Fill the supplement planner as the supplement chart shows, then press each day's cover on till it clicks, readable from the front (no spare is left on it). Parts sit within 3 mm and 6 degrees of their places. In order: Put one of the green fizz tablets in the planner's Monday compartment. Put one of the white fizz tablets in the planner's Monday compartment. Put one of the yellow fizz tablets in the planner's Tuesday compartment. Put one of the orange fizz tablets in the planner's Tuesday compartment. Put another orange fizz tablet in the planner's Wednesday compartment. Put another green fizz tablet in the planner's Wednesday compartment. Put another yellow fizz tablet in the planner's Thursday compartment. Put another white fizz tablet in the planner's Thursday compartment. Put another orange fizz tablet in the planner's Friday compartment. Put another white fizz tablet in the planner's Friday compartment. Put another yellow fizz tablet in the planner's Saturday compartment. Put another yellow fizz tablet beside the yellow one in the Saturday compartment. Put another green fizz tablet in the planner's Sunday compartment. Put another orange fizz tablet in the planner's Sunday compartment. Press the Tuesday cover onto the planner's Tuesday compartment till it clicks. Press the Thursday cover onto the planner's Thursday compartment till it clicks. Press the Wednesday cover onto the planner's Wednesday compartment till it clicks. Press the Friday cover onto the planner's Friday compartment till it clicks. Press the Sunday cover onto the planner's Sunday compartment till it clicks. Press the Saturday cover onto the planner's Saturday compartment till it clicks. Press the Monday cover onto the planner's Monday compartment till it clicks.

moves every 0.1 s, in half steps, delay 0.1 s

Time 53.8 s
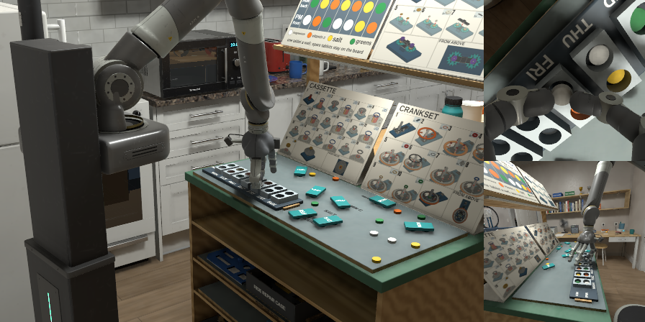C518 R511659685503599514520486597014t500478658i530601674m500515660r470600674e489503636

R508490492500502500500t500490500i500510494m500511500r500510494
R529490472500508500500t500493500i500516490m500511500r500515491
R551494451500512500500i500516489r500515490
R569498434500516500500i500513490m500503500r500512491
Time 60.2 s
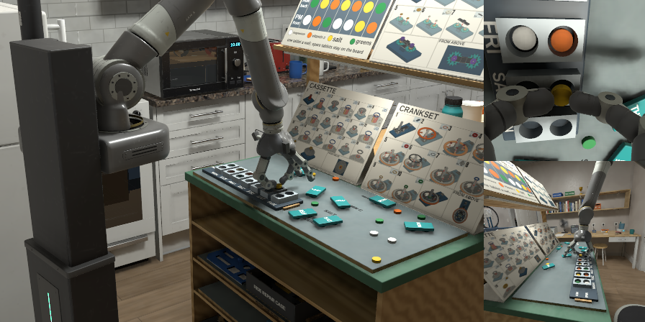C518 R526659679511599508583486554013t500478658i530601673m500515660r470601673e485502644

R500502500
hold
hold
R502498500500500498500t500503499m500495498r500499500
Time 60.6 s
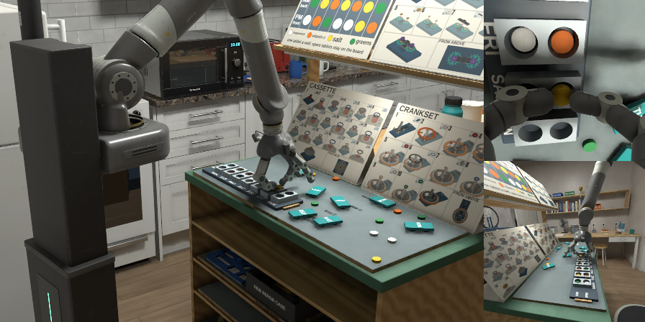C518 R526660679511599508583486554013t500478658i530601673m500515660r470601673e485503644

Rt500501499m500498499r500499500
R500498500t500499500m500501500r500501500
R500496498t500498500m500503500r500501500
R503492497t500496500m500504500
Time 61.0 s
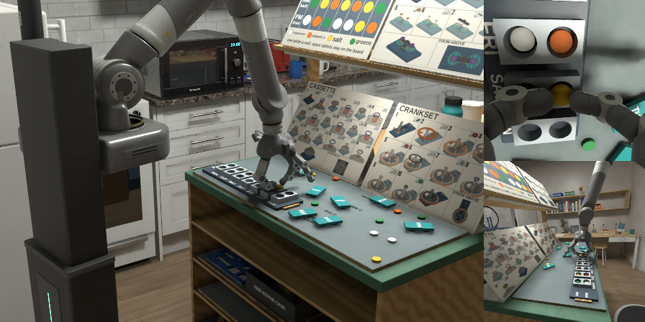C518 R526660679512599508583486554014t500478658i530601673m500515660r470601673e485503645

R507490489t500491500i500510494m500511500r500509494
R520492461t500493500i500516490m500511500r500516490
R533494430i500516489r500518488
R548498404t500499500i500513490r500513490
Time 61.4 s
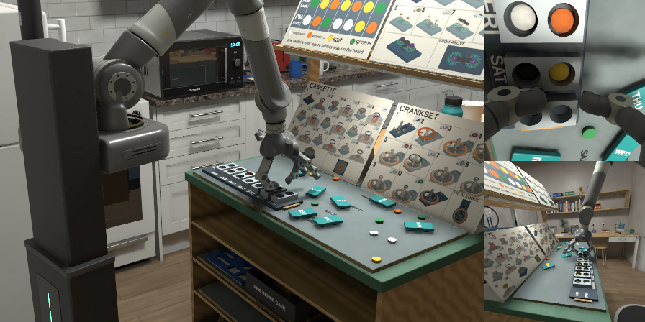C518 R529658673512599508583485554032t500471658i530612667m500526660r470613666e485501641

R555500390500498502500i500509493r500508494
R556500386i500506495r500505496
R557500384e529510396
R559500384
